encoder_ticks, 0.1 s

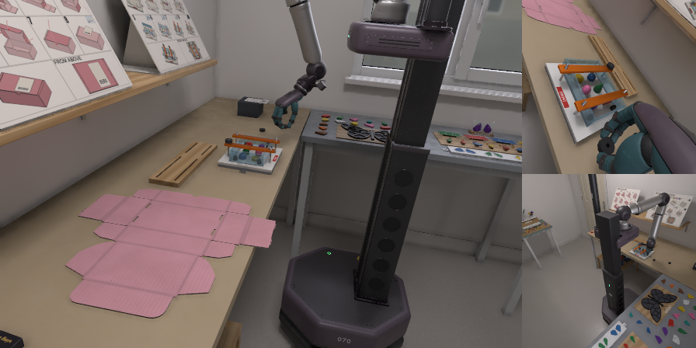R joints 22 84 -13 115 -50 -58 -11, 339 -78 885, 0 -1 -100, 84 54 0, 18, tips 15 30 124, 23 63 125, 5 64 124, -10 42 57, -22 41 51. Torso joints 962. Base. Camera 188 1274 1294, 15 -90 -42, -98 -20 7
2297,3001,1904,3361,1474,1384,1924,18,15,30,124,23,63,125,5,64,124,-10,42,57,-22,41,51,962,0,0,2048

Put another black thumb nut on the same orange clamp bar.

2228,2976,1917,3369,1415,1416,1907,4,17,50,118,22,53,122,6,56,121,-11,42,56,-21,42,51,962,0,0,2048
